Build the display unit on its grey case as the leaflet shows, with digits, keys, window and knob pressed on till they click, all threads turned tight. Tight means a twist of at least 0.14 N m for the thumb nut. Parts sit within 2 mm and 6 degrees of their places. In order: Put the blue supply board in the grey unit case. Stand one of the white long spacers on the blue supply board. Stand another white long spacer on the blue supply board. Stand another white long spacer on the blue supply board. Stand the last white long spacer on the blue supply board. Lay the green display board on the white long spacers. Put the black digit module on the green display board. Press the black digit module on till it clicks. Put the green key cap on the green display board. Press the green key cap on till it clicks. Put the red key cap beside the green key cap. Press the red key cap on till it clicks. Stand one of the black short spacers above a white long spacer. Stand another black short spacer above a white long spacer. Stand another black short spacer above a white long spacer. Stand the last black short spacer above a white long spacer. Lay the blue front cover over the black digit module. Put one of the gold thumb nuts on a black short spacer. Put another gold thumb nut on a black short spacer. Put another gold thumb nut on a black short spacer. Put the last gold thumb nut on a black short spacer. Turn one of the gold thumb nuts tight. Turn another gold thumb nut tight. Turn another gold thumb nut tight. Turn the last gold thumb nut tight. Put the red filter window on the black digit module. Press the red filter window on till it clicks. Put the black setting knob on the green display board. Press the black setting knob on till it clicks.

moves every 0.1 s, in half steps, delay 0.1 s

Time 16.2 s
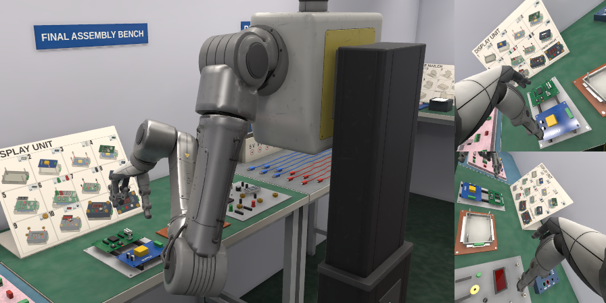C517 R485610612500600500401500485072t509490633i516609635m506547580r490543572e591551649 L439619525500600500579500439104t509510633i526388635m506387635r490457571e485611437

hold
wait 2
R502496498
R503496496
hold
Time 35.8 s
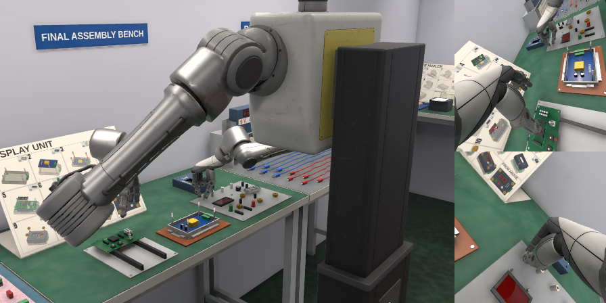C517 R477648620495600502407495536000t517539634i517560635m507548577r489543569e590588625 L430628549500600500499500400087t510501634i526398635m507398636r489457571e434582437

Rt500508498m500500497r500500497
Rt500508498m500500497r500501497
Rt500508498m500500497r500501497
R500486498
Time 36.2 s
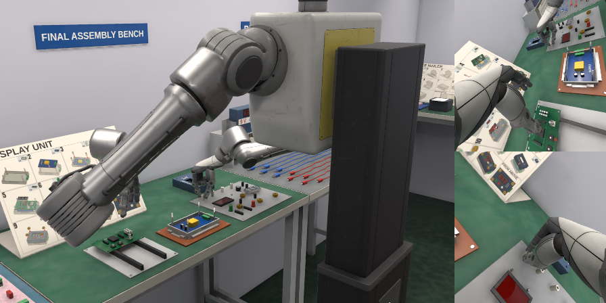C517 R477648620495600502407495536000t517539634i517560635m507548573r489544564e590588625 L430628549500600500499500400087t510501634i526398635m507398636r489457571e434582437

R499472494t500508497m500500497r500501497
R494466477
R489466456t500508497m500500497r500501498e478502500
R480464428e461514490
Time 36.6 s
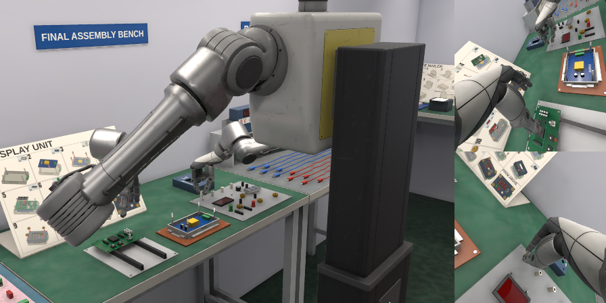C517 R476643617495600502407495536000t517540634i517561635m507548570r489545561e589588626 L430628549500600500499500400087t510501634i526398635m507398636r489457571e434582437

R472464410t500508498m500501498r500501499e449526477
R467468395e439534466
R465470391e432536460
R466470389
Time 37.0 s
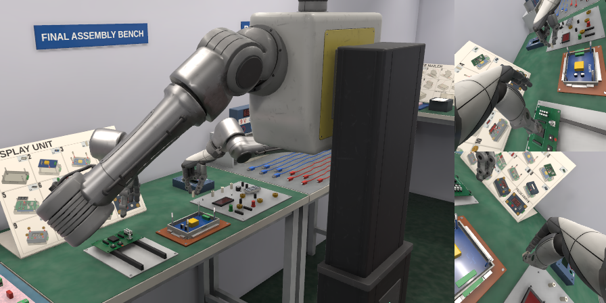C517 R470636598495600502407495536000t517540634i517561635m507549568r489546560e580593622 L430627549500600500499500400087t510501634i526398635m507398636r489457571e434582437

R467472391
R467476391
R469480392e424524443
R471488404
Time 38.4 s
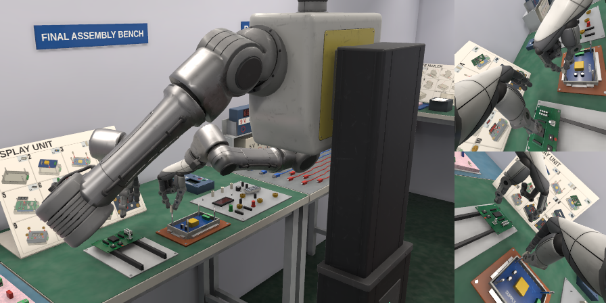C517 R458633561495600502407495536000t517540634i517561635m507549568r489546560e556604600 L430628549500600500499500400087t510501634i526398635m507398636r489457571e434582437

hold
hold
R504498501
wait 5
R502500500
R504500501
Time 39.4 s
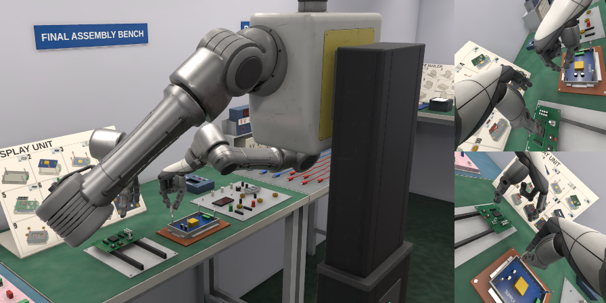C517 R458633562495600502407495536000t517540634i517561635m507549568r489546560e556604600 L430628549500600500499500400087t510501634i526398635m507398636r489457571e434582437

R504504501
R504506501
R502508500
R502508500
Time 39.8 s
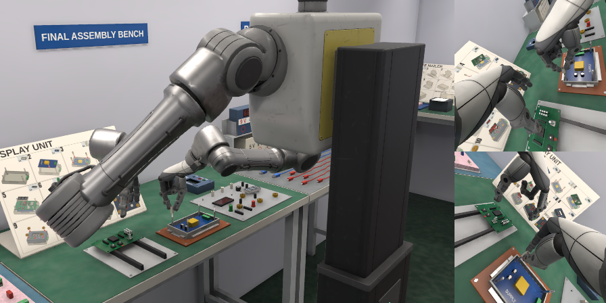C517 R459634562495600502407495536000t517540634i517561635m507549568r489546560e556604600 L430628549500600500499500400087t510501634i526398635m507398636r489457571e434582437

R502510498
R504510499
R504510501
R502510500
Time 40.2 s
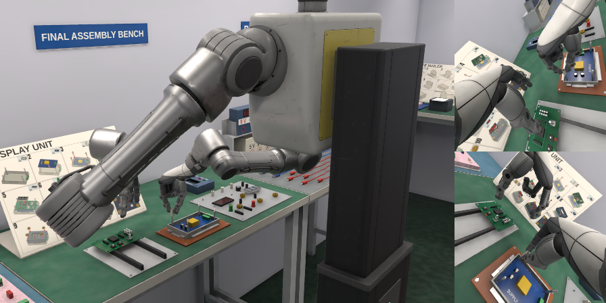C517 R459636562495600502407495536000t517540634i517561635m507549568r489546560e557605599 L430628549500600500499500400087t510501634i526398635m507398636r489457571e434582437

R502510500
R502510500
R504508501e499496506
R504508501
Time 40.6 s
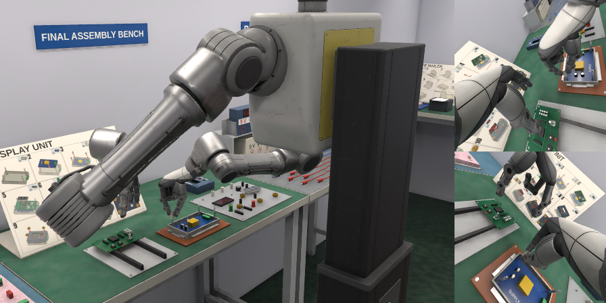C517 R458638562495600502407495536000t517540634i517561635m507549568r489546560e558605599 L430628549500600500499500400087t510501634i526398635m507398636r489457571e434582437

R502510500
R502512500
R502510498
R504508501
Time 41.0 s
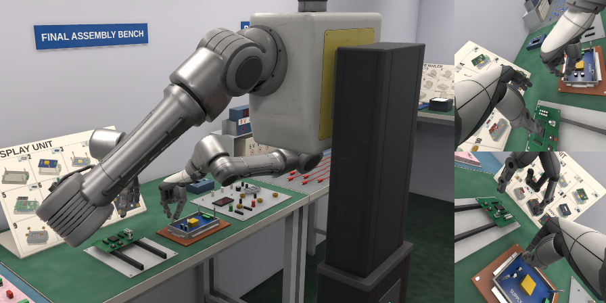C517 R459641562495600502407495536000t517540634i517561635m507549568r489546560e558605599 L430628549500600500499500400087t510501634i526398635m507398636r489457571e434582437

R504508501
R502510500
R502510500
R502510500
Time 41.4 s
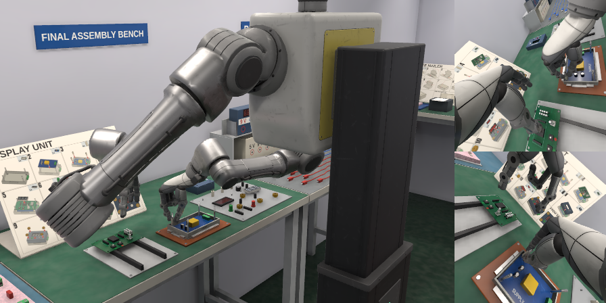C517 R459643562495600502407495536000t517540634i517561635m507549568r489546560e559605599 L430628549500600500499500400087t510501634i526398635m507398636r489457571e434582437

R502506500
R502502500
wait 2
Rt500504499i500497499
Rt500501500i500499500
Rt500499500i500501500
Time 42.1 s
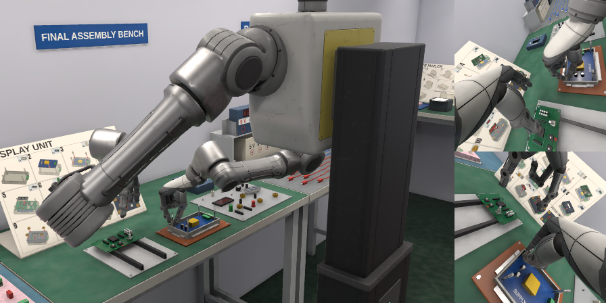C517 R459644562495600502407495536000t517539634i517561635m507549568r489546560e559606599 L430628549500600500499500400087t510501634i526398635m507398636r489457571e434582437

hold
Rt500499500i500501500
Rt500499500i500501500
Rt500498500i500502500
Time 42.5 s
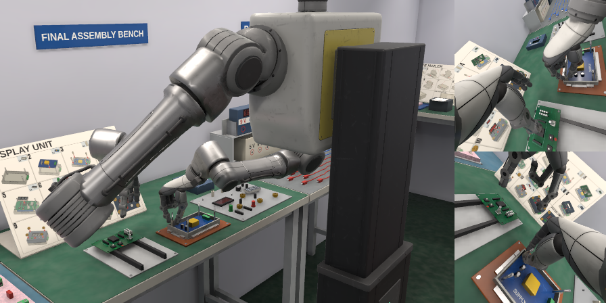C517 R459644562495600502407495536002t516538634i517563635m507549568r489546560e559606599 L430628549500600500499500400087t510501634i526398635m507398636r489457571e434582437

hold
Rm500500502r500499504
Ri499501500m500498507r500497507
R504490499t500498500i499503500m500499505r500497507
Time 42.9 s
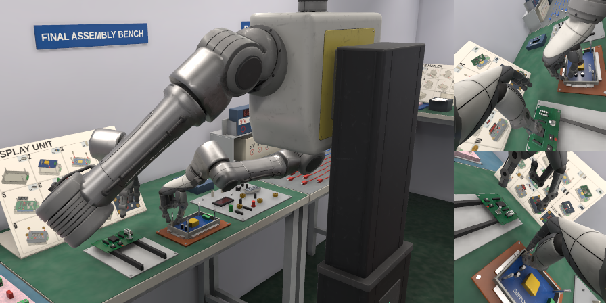C517 R459644562495600502407495536004t516536634i517564635m507549569r489545563e559606599 L430628549500600500499500400087t510501634i526398635m507398636r489457571e434582437

R504476499i499503500m500499507r500499506
R502458500t500498500m500500506r500500504
R502446502m500499504
R506448511m500500502e487486520
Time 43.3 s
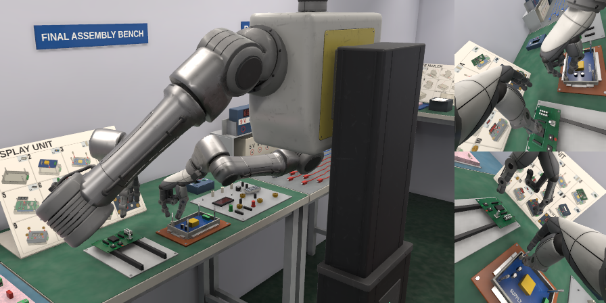C517 R459639562495600502407495536007t516534634i516568635m507547578r489543570e559605599 L430628549500600500499500400087t510501634i526398635m507398636r489457571e434582437

R514460529m500500501r500500501
R525476557
R537488585
R545498607e570468568
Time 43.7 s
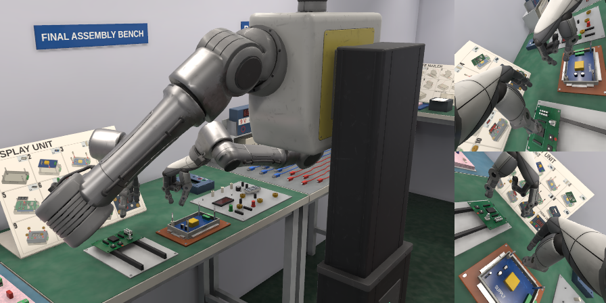C517 R462632570495600502407495536007t516534634i516568635m507547580r489543571e560603605 L430628549500600500499500400087t510501634i526398635m507398636r489457571e434582437

R549504620e579460574
R550506624e584454571
R552510624e585452563
R552512624e582446556
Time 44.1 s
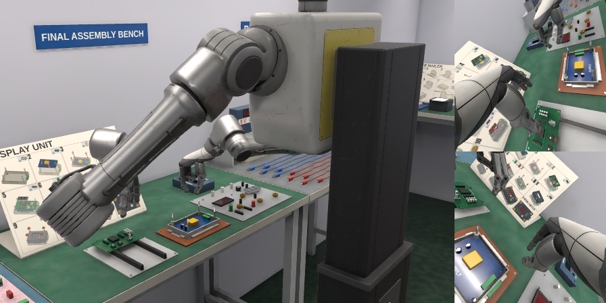C517 R473633598495600501407495536007t516534634i516568635m507547580r489543571e580593622 L430628549500600500499500400087t510501634i526398635m507398636r489457571e434582437

R552514624
R547514617
R542516602
R533514581502500500500
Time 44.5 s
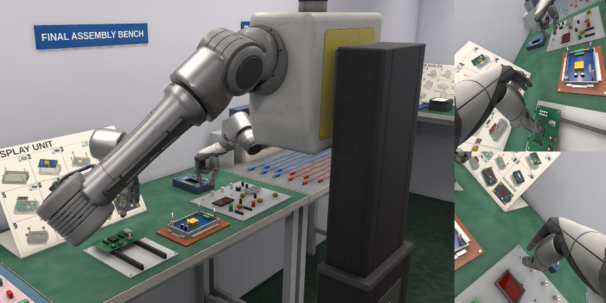C517 R481636619495600501407495536007t516534634i516568635m507547580r489543571e592584629 L430627549500600500499500400087t510501634i526398635m507398636r489457571e434582437

R523514555
R514510529
hold
hold
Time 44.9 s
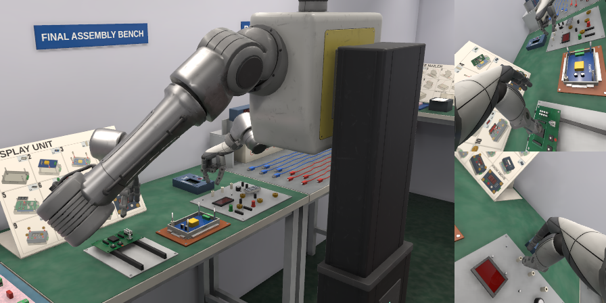C517 R485639630495600502407495536007t516534634i516568635m507547580r489543571e599579632 L430628549500600500499500400087t510501634i526398635m507398636r489457571e434582437

hold
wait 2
R501498496
hold
hold
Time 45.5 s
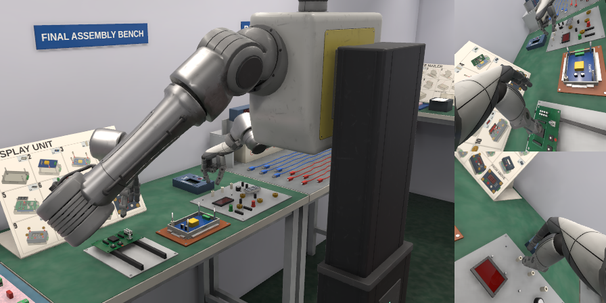C517 R485639629495600502407495536007t516534634i516568635m507547580r489543571e599579632 L430627549500600500499500400087t510501634i526398635m507398636r489457571e434582437

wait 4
R500508498
R502518498
R502532498
R502538500e493512493
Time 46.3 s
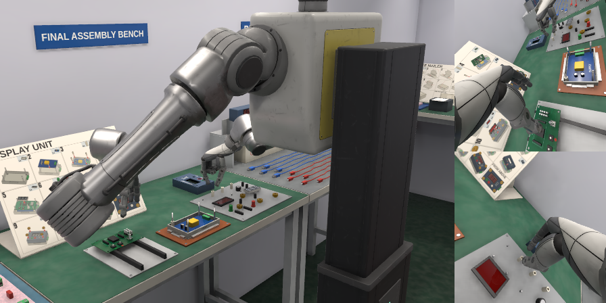C517 R485640629495600502407495536007t516534634i516568635m507547580r489543571e599581631 L430628549500600500499500400087t510501634i526398635m507398636r489457571e434582437

R500532498e493510493
R502522500t500502500i500498500
R502510498500500500500t501505500i501495500
R502504498
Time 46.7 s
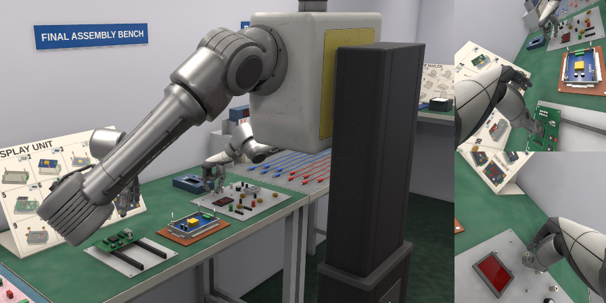C517 R485647629495600502407495536007t516534634i516567635m507547580r489543571e598583629 L430627549500600500499500400087t510501634i526398635m507398636r489457571e434582437

Rt501505500i501495500
Rt500503499i500496499r500500499
Rt501507497i501492497m500500497r500500497
Rt501508497i501492497
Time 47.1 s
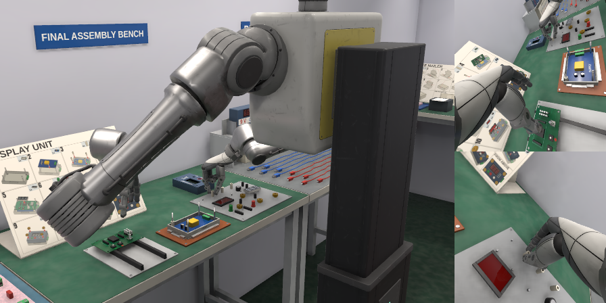C517 R485648629495600502407495536000t517539634i517562636m507547580r489543571e598583629 L430628549500600500499500400087t510501634i526398635m507398636r489457571e434582437

Rt500508498m500500496r500500497
Rt500508498m500500497r500500497
Rt500508498m500500497r500500497
Rt500508498m500500497r500501497
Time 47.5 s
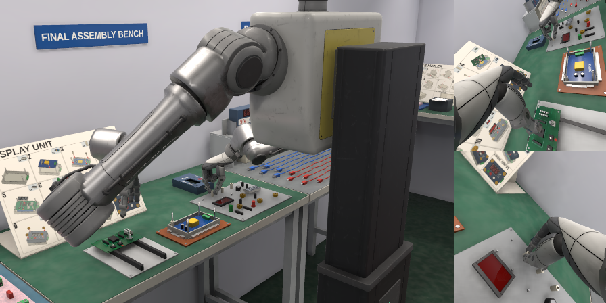C517 R485648629495600502407495536000t517540634i517561635m507547575r489544567e598583629 L430628549500600500499500400087t510501634i526398635m507398636r489457571e434582437

R502496498
R500482498t500508498m500500497r500501497
R501468494
R496458475t500508497m500500497r500501497
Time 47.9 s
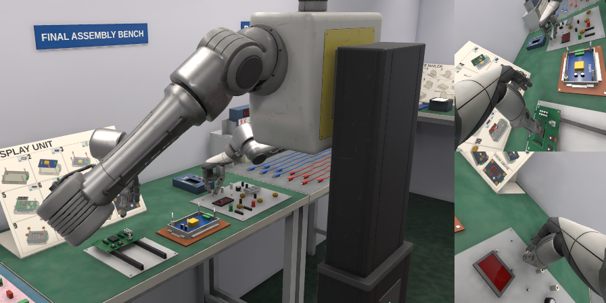C517 R485647629495600502407495536000t517540634i517561635m507547572r489545564e598583629 L430628549500600500499500400087t510501634i526398635m507398636r489457571e434582437

R492458450t500507497m500500497
R485458418t500507498m500501498r500501498
R481462393t500507498m500501498r500501499
R480466379t500508498e452542470
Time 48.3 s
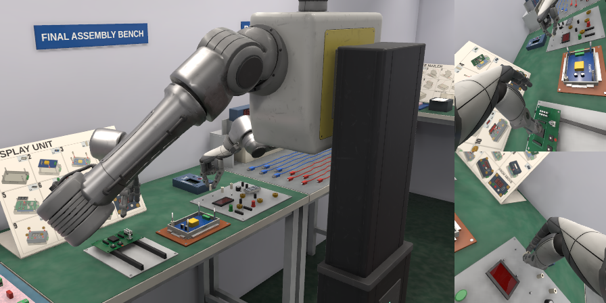C517 R483637617495600502407495536000t517540634i517561635m507548568r489546560e594586627 L431627549500600500499500400087t510501634i526398635m507398636r489457571e434582437

R480470377t500508498e443544464
R478474379t500508498e436548457
R478476379t500507498e432550448
R480480377t500507497e431548440
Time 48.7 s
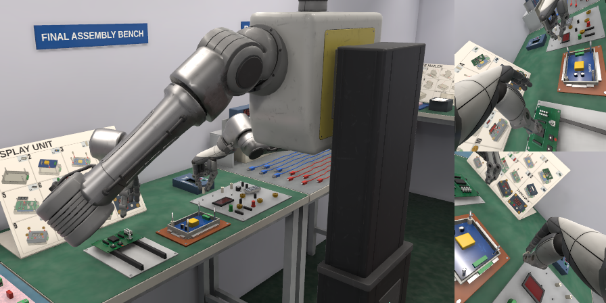C517 R479632595495600502407495536000t517540634i517561635m507548568r489546560e586593621 L430628549500600500499500400087t510501634i526398635m507398636r489457571e434582437

R480482377t500508497e428546433
R480486375t500508498e427542427
R480490379t500507498e429538425
R482498392t500507498e441530429
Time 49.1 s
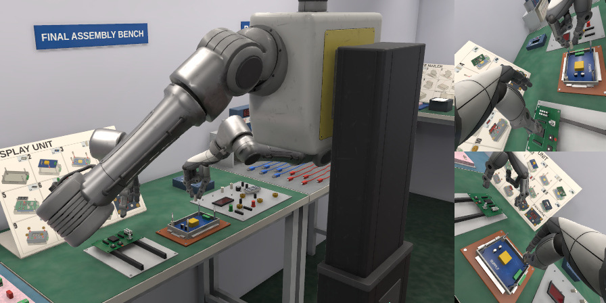C517 R474629570495600502407495536000t517540634i517561635m507548568r489546560e571603607 L430628549500600500499500400087t510501634i526398635m507398636r489457571e434582437

R486508413t500508498e455522440
R493518444t500508498
R498524475t500508498
R501518492t500508497
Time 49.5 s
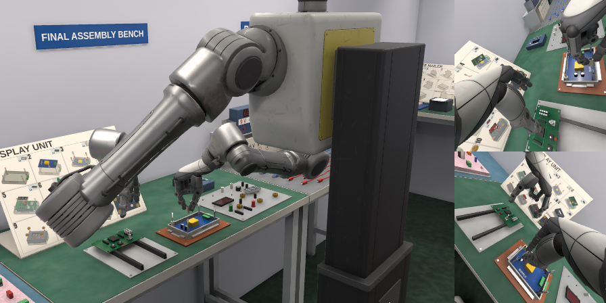C517 R471631551495600503407495536000t517540634i517561635m507548568r489546560e562609594 L430628549500600500499500400087t510501634i526398635m507398636r489457571e434582437

Rt500508497
Rt500507497
Rt500507498
Rt499507498
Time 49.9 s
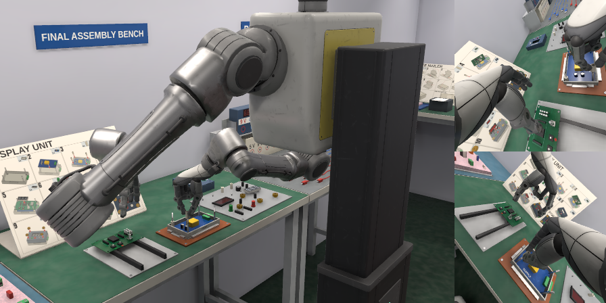C517 R471633550495600502407495536000t517540634i517561635m507548568r489546560e562609593 L430628549500600500499500400087t510501634i526398635m507398636r489457571e434582437

Rt499507498
R504498503t500508498
R505498505t500508498
Rt499508498
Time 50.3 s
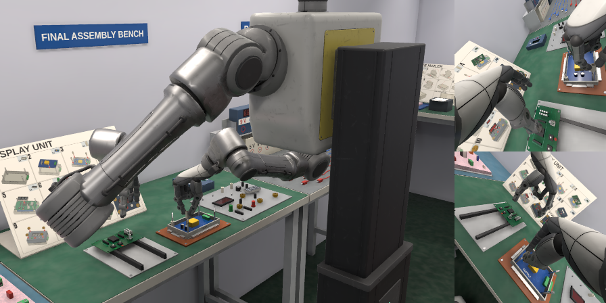C517 R471632550495600502407495536000t517540634i517561635m507548568r489546560e563609593 L430628549500600500499500400087t510501634i526398635m507398636r489457571e434582437

Rt499508498
Rt499508497
Rt499508497
Rt499507497
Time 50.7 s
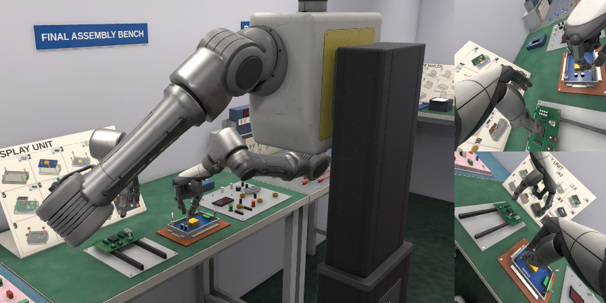C517 R471632551495600502407495536000t517540634i517561635m507548568r489546560e563609594 L430628549500600500499500400087t510501634i526398635m507398636r489457571e434582437

Rt499507498
Rt499507498
Rt499508498
Rt499508498
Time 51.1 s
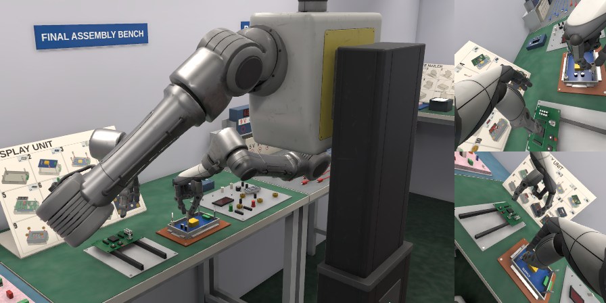C517 R471632551495600502407495536000t517540634i517561635m507548568r489546560e563609594 L430628549500600500499500400087t510501634i526398635m507398636r489457571e434582437

Rt499508498
Rt499508497
Rt499508497
R502500498t499507497
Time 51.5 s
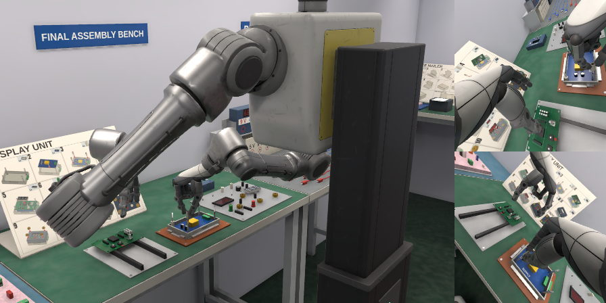C517 R471632551495600502407495536000t517540634i517561635m507548568r489546560e563609594 L430628549500600500499500400087t510501634i526398635m507398636r489457571e434582437

R502504498t499507498
R502508500t499507498
R504510501t499508498
R504510501t499508498
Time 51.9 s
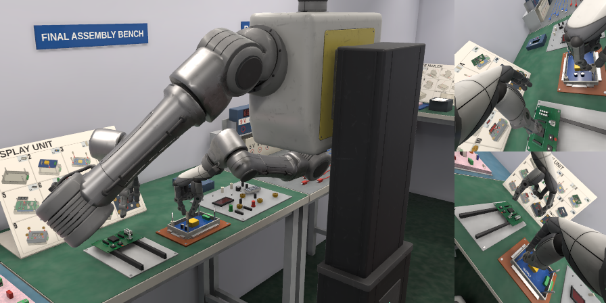C517 R471633551495600502407495536000t517540634i517561635m507548568r489546560e563609593 L430628549500600500499500400087t510501634i526398635m507398636r489457571e434582437

R502508500t499508498
R502508500t499508497
R502510500t499508497
R502510500t499508497
